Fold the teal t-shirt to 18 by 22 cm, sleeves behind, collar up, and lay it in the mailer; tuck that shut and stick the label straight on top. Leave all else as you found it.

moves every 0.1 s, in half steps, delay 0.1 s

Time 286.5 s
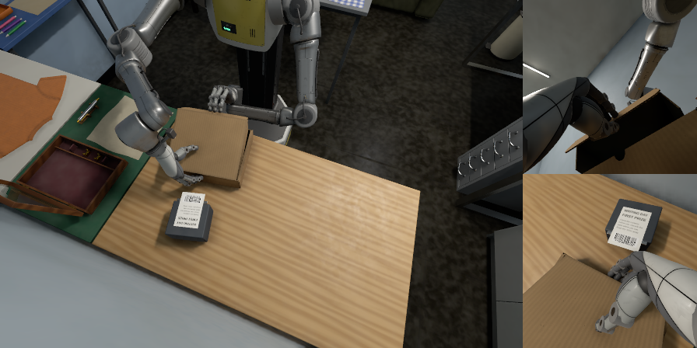C565 R447680343550571550499558418088t510499634i525603635m506604635r489604631e396632424 L459673394479498402500600497009t516464635i525440636m507438636r489442631e553704417

Rr500498500 L499508496516500497500t500501499i500493499m500495499r500492500
R501500504500500500500 L499506496517500496500t501497499i499496500m499499500r500496500
Rm500497500 L497504497517500496500t500500499i499494500m499497500r500495500e497506505
R501498504500500500500 L499504498517500496500t500502499m499497500r500496500
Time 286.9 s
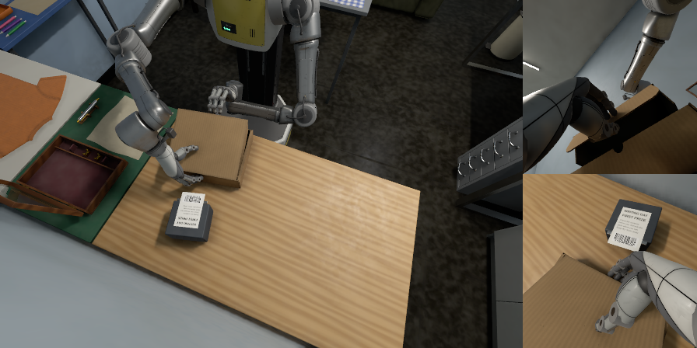C565 R447680343550571549499557418087t510499634i525603635m507603635r489603631e395632425 L459675393479508403502600508015t516465634i525435635m507433635r489436631e553705419

Rm500497501r499499501 L500502500517500496500t499505499i500495500m499494500r500493500
R501498507500500500500 L500502500517500496500t499504500i500498501m500497501r500496501
L500502500517500496500t499505501i501496501m500494501r500495501
R501500504499500498500m500496500 L500502500517500496500i500497500r500497500
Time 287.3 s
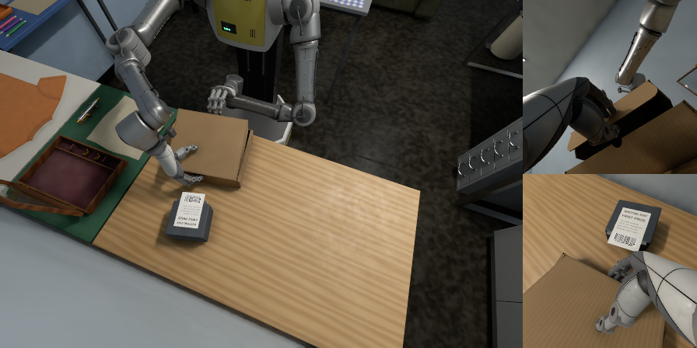C565 R447680343550572549499556417088t510499634i525603635m507604636r488604632e395632425 L459676393480522405505598521024t515469634i525429636m506428635r489429631e552707421

L499502498516500497500t499503500i500495500m500496500r500496500
R501500504500500500500r500499500 L499502498513500497500t500501500i500497500m500501500r500499500e494502502
L499504498513500497500t500503500i500495500m500499500r500497500
R502498506500500500500 L499504498512500498500
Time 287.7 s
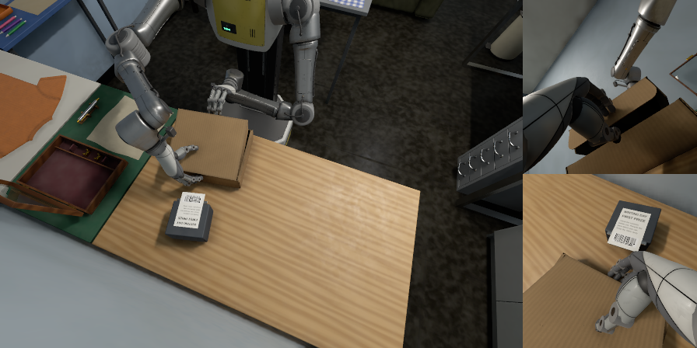C565 R447680343550572548499556417087t510499634i525603635m507603635r488603632e394633425 L459677393480534408508594533032t515473634i525425635m506424635r489425631e551709423

L499502498510500497500t499503500i500494500m501497500r500496500
R501500504500500500500m499496500 L499502498509498498500r500498500
L500502497507498499500t500502500i501495500m501497500r500498500
R501498504500500500500 L500502497506500498500t500502500m500498500
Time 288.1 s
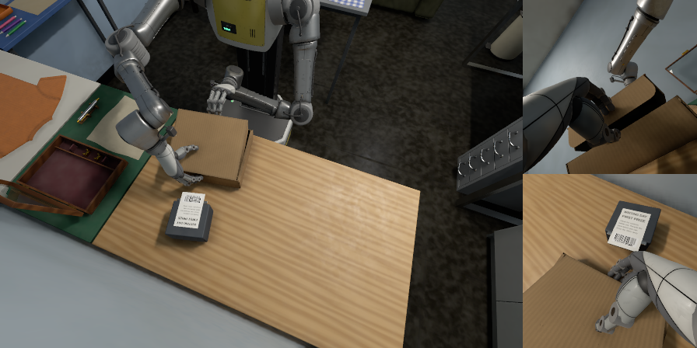C565 R447680343550572547499555417087t510499634i525603635m507603635r488603632e393633425 L459678393481539410508592538038t514476634i525421635m507422635r489422631e550709424

L500502497504500499500r500499500
R501500504500500500500r501499500 Li500498501
L500500497i500499501m499500500
L499500496502500499500m500501500
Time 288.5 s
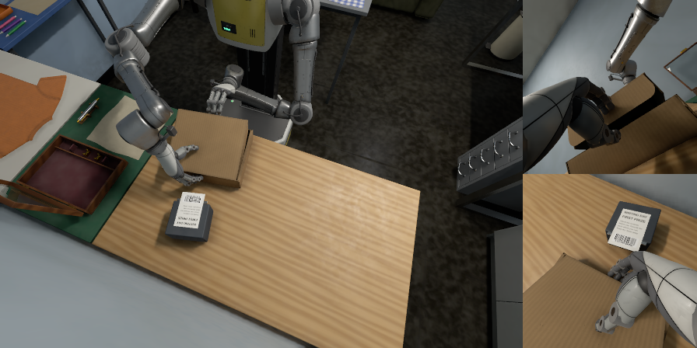C565 R447680343550573547499555416087t510499634i525603635m506603635r489603631e393633426 L459679393481541411509591540041t514477634i525419635m507420635r488421631e550710425

Li500500501m500501500
hold
Li500500501
hold
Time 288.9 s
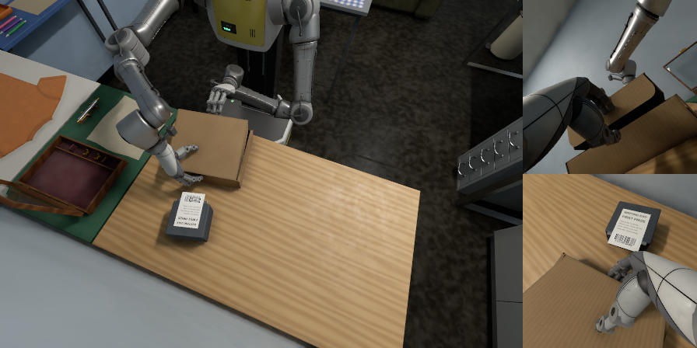C565 R447680343550573547499555416087t510499634i525603635m506603635r489603631e393633426 L459679393481542411509591541040t514477634i525420636m507421635r488421631e550710425

Rr500499499 L500502497
R501498504500500500500m500495501 L500504497i501500500
Rr499499500 L500506500
R502500506497500500500 L500506500
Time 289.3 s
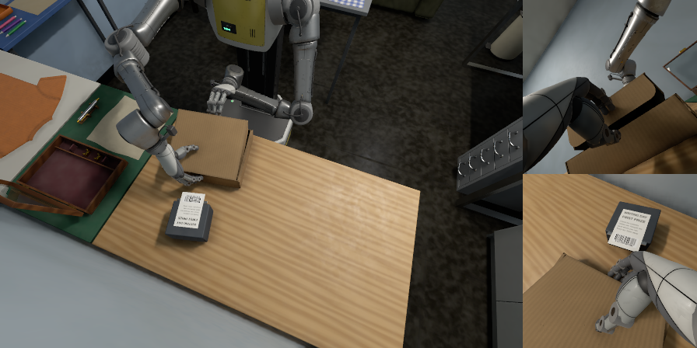C565 R447680343550573547499554416087t510499634i525603635m506603635r489603631e393633426 L459679393481542411509591541040t514477634i525421636m507421635r488421631e550710425

L500506500i500499500
R501500507497500500500 L500506500
R502502506497500500500 L500508500
R502502506497500500500m500495500 L500508500
